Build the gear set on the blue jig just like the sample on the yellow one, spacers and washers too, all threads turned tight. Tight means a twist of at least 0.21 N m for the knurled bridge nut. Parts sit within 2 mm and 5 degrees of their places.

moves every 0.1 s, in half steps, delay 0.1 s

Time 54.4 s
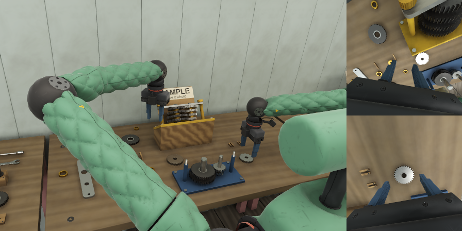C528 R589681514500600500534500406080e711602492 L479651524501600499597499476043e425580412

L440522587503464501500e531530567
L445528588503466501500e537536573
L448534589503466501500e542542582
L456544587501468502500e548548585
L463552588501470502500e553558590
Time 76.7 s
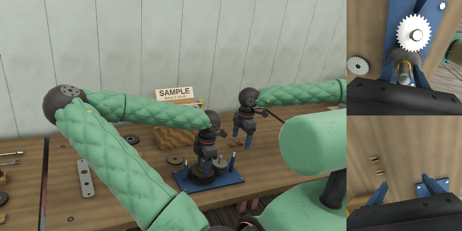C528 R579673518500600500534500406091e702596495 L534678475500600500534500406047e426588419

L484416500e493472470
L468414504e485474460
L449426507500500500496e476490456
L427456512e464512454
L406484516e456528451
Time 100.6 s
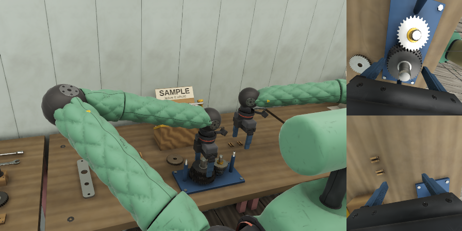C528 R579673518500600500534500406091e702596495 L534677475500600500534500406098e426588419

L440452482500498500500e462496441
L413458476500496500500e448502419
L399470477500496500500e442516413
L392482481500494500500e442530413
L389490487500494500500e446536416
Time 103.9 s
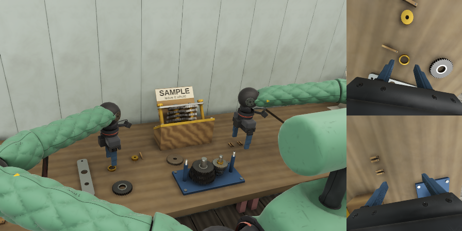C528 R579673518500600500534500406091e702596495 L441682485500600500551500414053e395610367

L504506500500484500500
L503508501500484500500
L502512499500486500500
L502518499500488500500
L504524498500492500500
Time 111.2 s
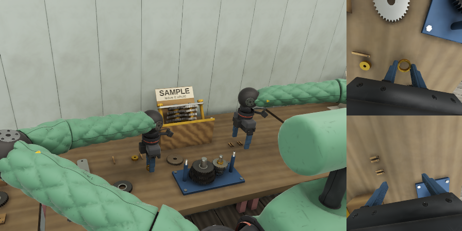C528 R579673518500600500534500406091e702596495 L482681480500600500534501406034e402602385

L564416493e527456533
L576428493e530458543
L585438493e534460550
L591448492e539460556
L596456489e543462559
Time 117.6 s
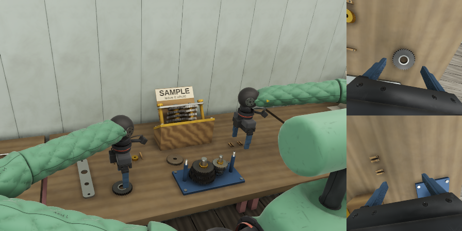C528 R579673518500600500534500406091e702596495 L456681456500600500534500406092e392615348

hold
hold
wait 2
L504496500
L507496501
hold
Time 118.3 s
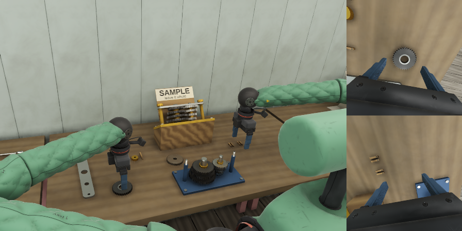C528 R579673518500600500534500406091e702596495 L456682456500600501534500406092e392615347

hold
hold
L504508498
L504518500
L504528500
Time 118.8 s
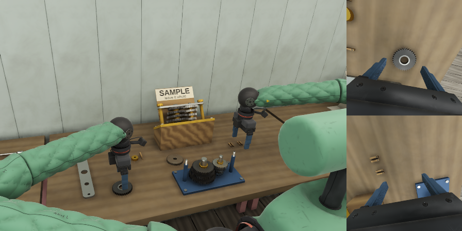C528 R579673518500600500534500406091e702596495 L456683456500600501534501406092e392616348

L504534500e500500518
L504530498
L502522499
L502514499
L502508499
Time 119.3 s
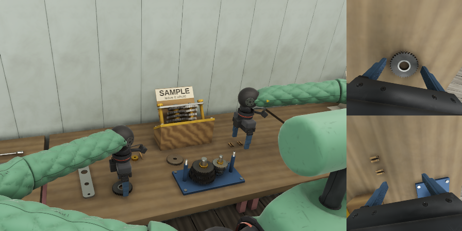C528 R579673518500600500534500406091e702596495 L457691457500600500534500406092e392617350

hold
hold
L504498498500500500460
L504498498500500500460
L502496499500500500460
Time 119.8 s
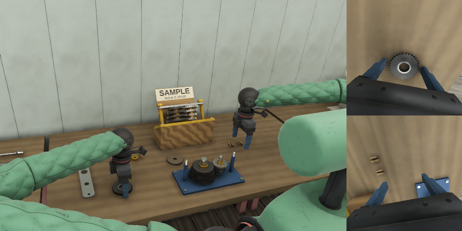C528 R579673518500600500534500406091e702596495 L457692457500600500534500406088e392617350

L502496499500500500460
L502494499500500500490
L504480498500500500490
L507460501500500500490
L521436505
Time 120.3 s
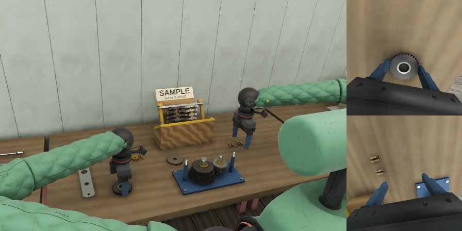C528 R579673518500600500534500406091e702596495 L457691457500600500534500406074e392617349

L538418507e509462534
L557414513e513452550
L572420516e518446563
L583436519e522448575
L588444521e525450580
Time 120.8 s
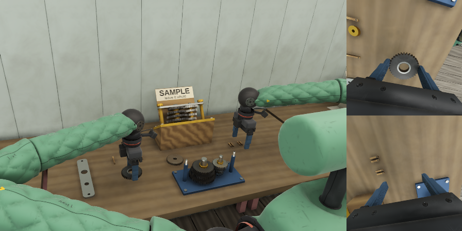C528 R579673518500600500534500406091e702596495 L470671460500600500534500406074e396605360

L591452522e530450586
L595458522500500500500e535450590
L598464522e538454593
L599468524e543456593
L602472525e549456596
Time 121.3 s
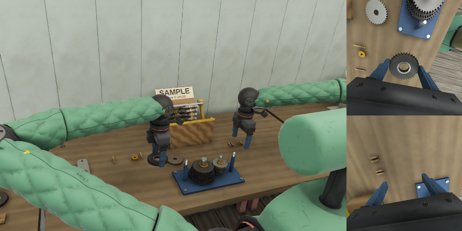C528 R579673518500600500534500406091e702596495 L492662465500600500534500406074e402594377

L602476525e553460594
L598482522e557466594
L598486522e559470593
L591492522e557476585
L580500518e551484575
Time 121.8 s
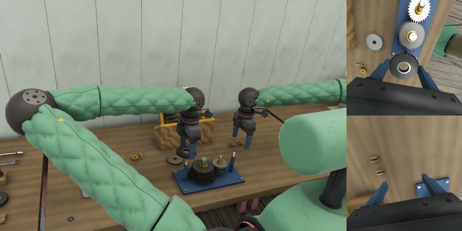C528 R579673518500600500534500406091e702596495 L519657472500600500534500406074e417582400

L561508513e542496561
L545514508e531502549
L525516505
L510512502
hold
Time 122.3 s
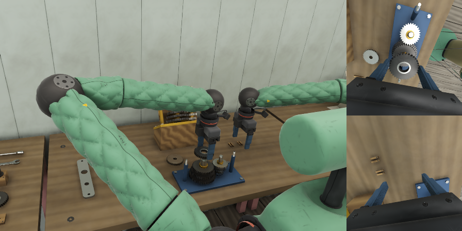C528 R580673518500600500534500406091e702596495 L534660475500600500534500406074e427579414

hold
hold
L501496497
hold
hold
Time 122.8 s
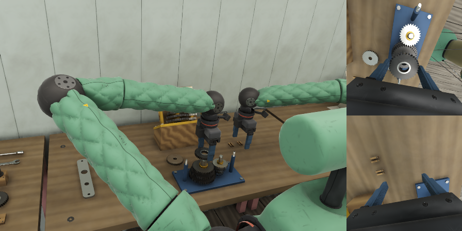C528 R580673518500600500534500406091e702596495 L534661475500600500534500406074e427579414

L496496497
L495496496
hold
L498496496
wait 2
L501506497
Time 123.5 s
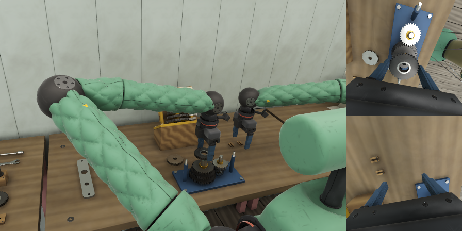C528 R580673518500600500534500406091e702596495 L534661475500600500534500406074e427580414

L504516498
L504520498
L502518499
L499518498
L498518496
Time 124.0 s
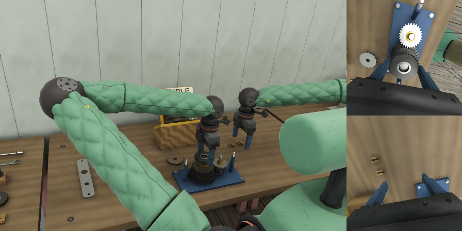C528 R580673518500600500534500406091e702596495 L535667475500600500534500406074e427582417

L498520496e504512512
L499524498
L499518498
L498510496
L498502496
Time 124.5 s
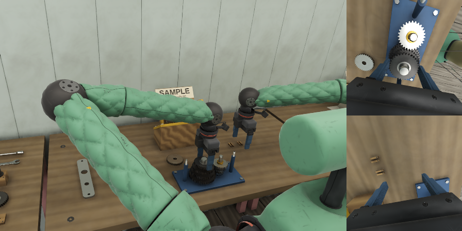C528 R580673518500600500534500406091e702596495 L534673475500600500534500406074e427584418

hold
hold
hold
L499502498500500500513
hold
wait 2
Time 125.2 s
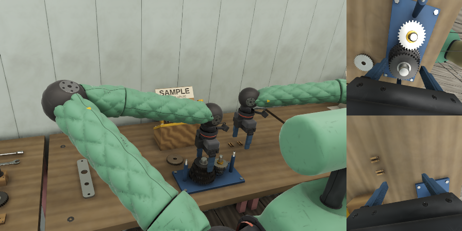C528 R579673518500600500534500406091e702596495 L534673475500600500534500406087e427585418

R494490497 L495488496
R486478494 L491472491
R460472489 L469462485500506500500
R430476483 L441458475500516500500e458506443
R405484478 L412466468500524500500e441516420
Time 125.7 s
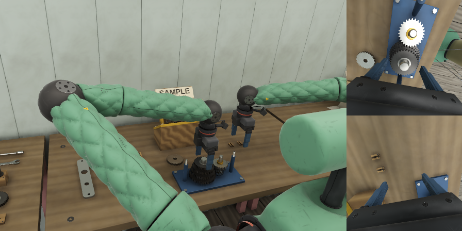C528 R574669517500600500534500406091e694593498 L530668473500600500531500405087e422584410

R395494477 L400478465500530500500e435530412
R390504477 L394490468500536500472e434544411
R394508480 L395496473500538500500e442550413
R396512479e385498527 L395502477500540500500e447552413
R397514478e387502522 L396504479499542503500e454552418
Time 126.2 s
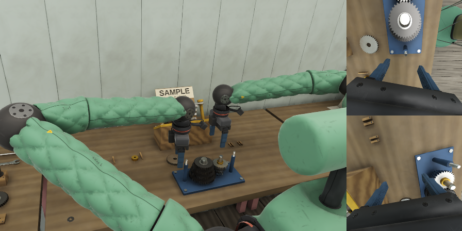C528 R546670512501600500533500406091e667589506 L503665466501600500501500400059e405594385

R397516478e386508520 L395506481499546503500e460552421
R400518479e389516517 L397508485501546502500e465552426
R403522479e392520515 L395510490500546500500e471550429
R414522483e403522509 L397512494501546502500e478544437
R429522486e415522507 L396512497499548503500e481542442
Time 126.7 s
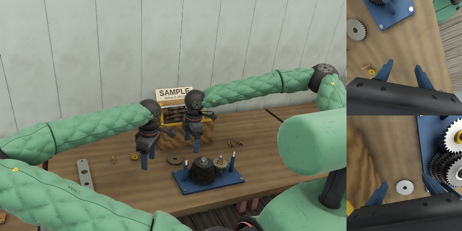C528 R518676507501600500534500406091e639590509 L474668463501600500460500409059e395607362

R446522488 L397512498501546502500e486538448
R463520490 L398516500501544502500
R480518492 L394518505501546502500
R492510498 L396518510501544502500
L397518512501540502500e496522480
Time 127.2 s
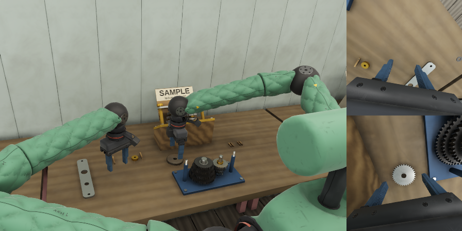C528 R507681504501600500534500406091e629593510 L448672463500600500428501430059e392615350

L401520514499536503500e497516490
R504496498 L413518515501530502500e499512503
L424520516500526500500
L440520514501520502500
L461518512501512502500
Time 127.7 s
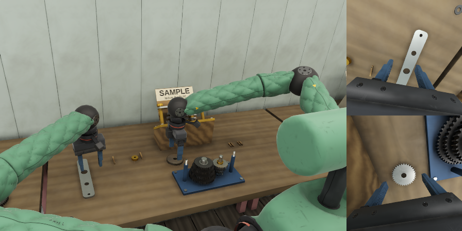C528 R506682504500600500534500406091e629593510 L423678468501600500410501456059e391620345

L479512507501506502500
L492506502501504502500
hold
L502498499500500500500
hold
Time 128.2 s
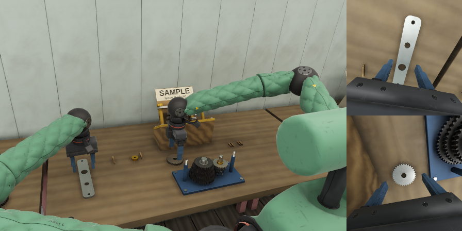C528 R506682504500600500534500406091e629593510 L417682469500600500407500462059e391621345

hold
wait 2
R506496499 L504494500
hold
R504498500 L504494500
hold
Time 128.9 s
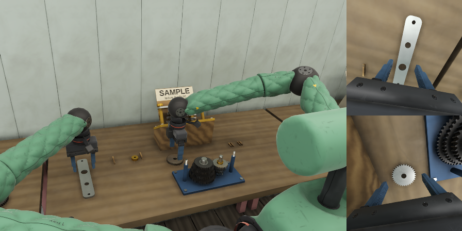C528 R507682505500600500534500406091e629593510 L417682470500600500407500462059e391621346

hold
R500506500
R500518500
R502528499
R502530499
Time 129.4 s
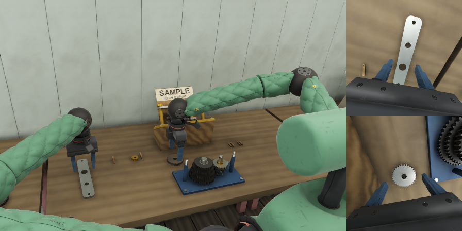C528 R507684505500600500534500406091e629595510 L417682470500600500407500462059e391621346

R502528499
R502522499
R502514499
R502508499
hold
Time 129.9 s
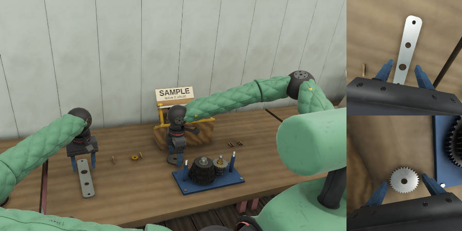C528 R506692505500600500534500406091e627599512 L417682470500600500407500462059e391621346

hold
R504496498500500500460
R504496498500500500460
R502496499500500500460
R502498499500500500460
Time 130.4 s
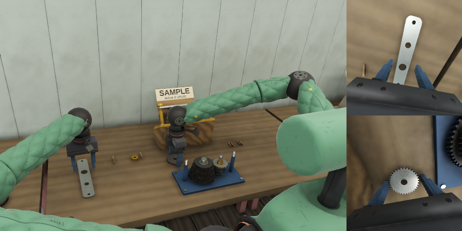C528 R507692505501600500534500406073e627599512 L417682470500600500407500462059e391621346

R502498499500500500490
R502498499501500502490
R502494499501500502490
R504480498
R507458496e497484495
R516430492e510468490
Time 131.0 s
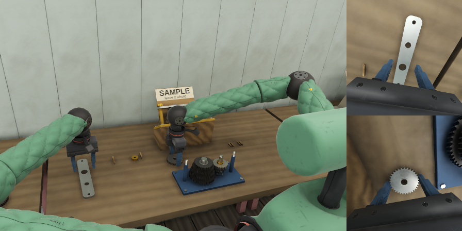C528 R507690505500600500534500406073e629597511 L417682470500600500407500462059e391621346

R530408484e526462489
R549404474e544462488
R566414467e555464489
R579432460e564470488
R588444457e570474487
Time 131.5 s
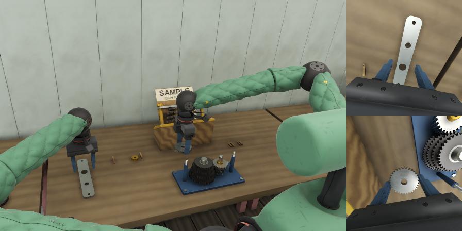C528 R518669499500600501534501406073e644584507 L417681470500600500407500462059e391621346

R593458453e575482487
R594464452e577488486
R591474454e572494486
R584482457e566500487
R570490465e552504491
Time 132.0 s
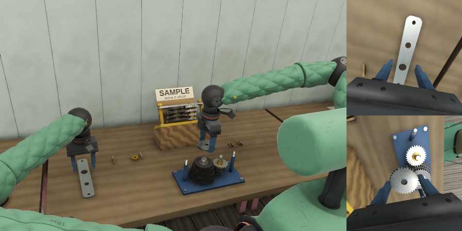C528 R539660488500600501534501406073e662580503 L417682470500600500407500462059e391621346

R556498473e537506494
R537502480
R523504488
R511502494
hold
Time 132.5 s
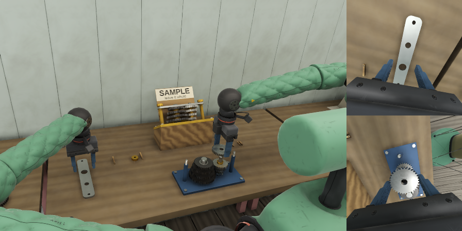C528 R551661481500600500534500406073e674580500 L417682470500600500407500462059e391621346

hold
L504496498
R504498498 L504498498
R504506500 L504506498
R503514501 L503518496
R502518499 L503528496
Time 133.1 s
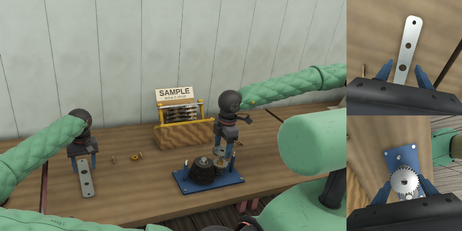C528 R552662481500600500534500406073e674581500 L418683470500600500407500462059e391621346

R502518499 L503532496
R504518498 L504530498
R504518498 L504522498e500500513
R504520498 L502514499
R502522499 L502506499
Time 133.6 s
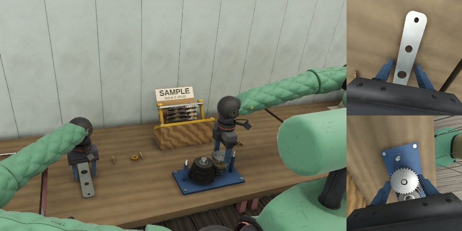C528 R552669481500600500534500406073e673584502 L417692469500600500408500462059e391623346

R502518499e486510508 L502502499
R504512498
hold
hold
R502500499500500500513 L504496498500500500460
L504496498500500500460
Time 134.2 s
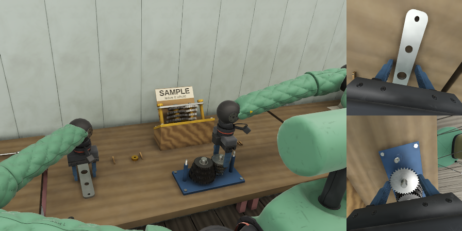C528 R552672481500600500534500406073e672585503 L417692469500600500408500462059e391624346

L502496499500500500460
L502496499500500500460
L502496499500500500460
hold
R504494498 L504494498
R504480500 L506478499
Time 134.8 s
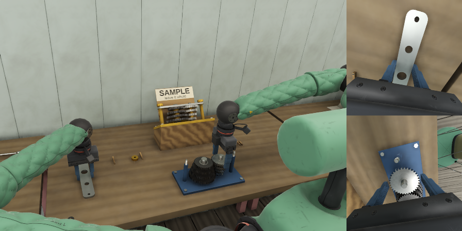C528 R552673481500600500534500406086e672585503 L417692469500600500407500462041e391624346

R504460503500498500500 L512458501501498502500
R508432511500492500500 L530434502501490502500
R512412523500486500500e519478485 L551420502500482500500e504472525
R517406541500480500500e526482484 L575418505500474500500e505464536
R520414555500478500500e524494489 L587432506500470500500e507466542
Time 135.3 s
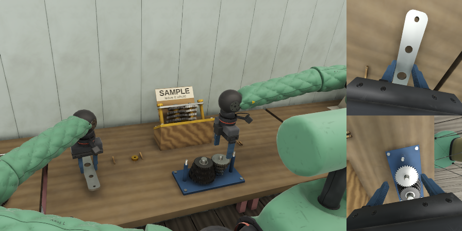C528 R553657485500600500540500409086e678580499 L425679470500600501412500453041e392618348

R523422572500474500500e524504494 L597444507500468500500e509468550
R520432580500472500461e517508498 L600452508499466498500e510466553
R520442589500470500500e511514503 L604458508499462498500e513464559
R519450594500470500500e504516507 L608462506500460500500e515464562
R516458598502468499500e497518511 L608464506500460500500e517462566
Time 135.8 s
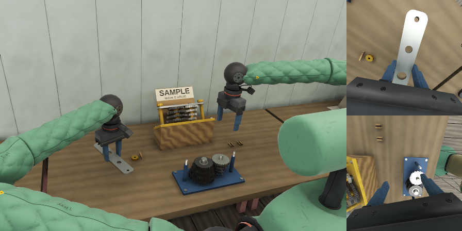C528 R558641503500600500560500420074e684581497 L448667471500600500428500430041e394611357

R514466602502466499500e487522514 L610468507499460498500e520460571
R510474604500466500500e480522518 L610472507499458498500e524460574
R507482605500466500500e474524519 L611474509500456500500e528458578
R502490606503466501500e467524522 L608476508500458500500e533458578
R497496604503464501500e459526524 L610478507502458499500e537458578
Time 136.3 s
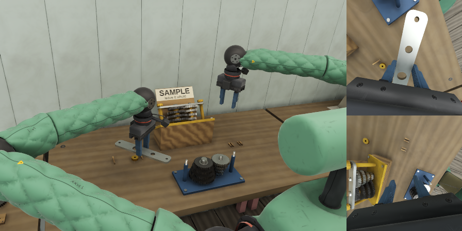C528 R561633531500600499581499442047e683586500 L476660473499600500460500408041e399600374

R494504603502464499500e452528528 L610480507502458499500e541456580
R491516602502464499500e447532528 L610482507500460500500e547456584
R487526602503466501500e443534528 L611482509500460500500e552456585
R484536597503466501500e438538529 L610486507499462498500e556458583
R482548589503466501500e436542530 L610490507501464497500e560460582
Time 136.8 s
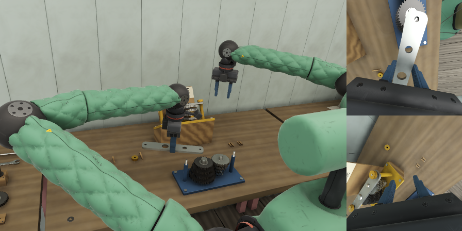C528 R559637562500600499597499474047e670594507 L508655476499600500501500400041e414584397

R480558581503468501500e436546530 L608492506502466499500e565464583
R480574572503468501500e438552529 L603496506500470500500e566468580
R480582560502470499500 L591500506500476500500e561476572
R482590546502472499500 L573508504502482499500e550488559
R483596536503474501500 L556512502502486499500e538496550
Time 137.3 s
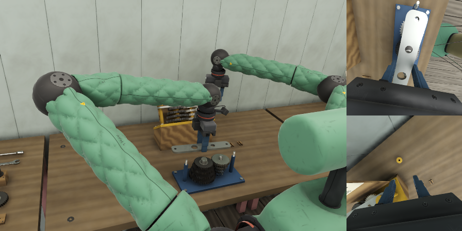C528 R554655582501600499600499503047e659605512 L535656477499600500528500404041e431574414

R487594523503476501500 L534514500499492498500e523506535
R490582512500480500500 L515512499499496498500
R496564505500486500500 L505504497
R498548501503490501500 L501498497502498499500
R499534498503494501500
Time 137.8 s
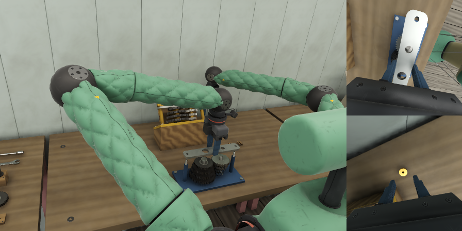C528 R552677587500600499598500521047e656615515 L541659478500600500534500406041e434574418

R499526498500496500500
R499514498
R499504498500498500500
hold
hold
